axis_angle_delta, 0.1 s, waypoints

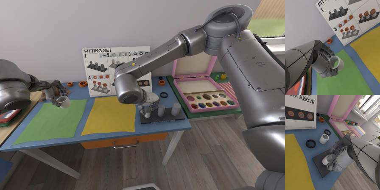R 481 -88 824, 3 -1 -100, 50 -87 3, 40, tips 14 22 134, 26 79 135, 7 79 136, -11 44 71. L 561 337 877, 0 0 -100, -100 0 0, 41, tips 14 -21 134, 26 -79 135, 7 -77 135, -11 -47 60. Base. Head -8 42. Camera 138 -10 1244, 73 -10 -67, -14 -99 0

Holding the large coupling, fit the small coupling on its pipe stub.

right position: 0.0 0.0 2.5; rotation: -0.06 -0.44 0.90 0.9; gripper: 4.3; thumb: 0.0 -0.2 0.0; index: 0.0 0.2 0.0; middle: 0.0 0.3 0.0; ring: 0.0 0.0 0.0
left position: 0.0 0.0 0.0; rotation: 0.65 -0.76 0.01 0.1; gripper: 2.7; thumb: -0.2 -2.2 -0.5; index: -0.3 1.3 -0.3; middle: 0.1 0.7 -0.2; ring: 0.0 0.0 0.0
base: -0.1 0.0 0.0
head: 0.1 -0.1
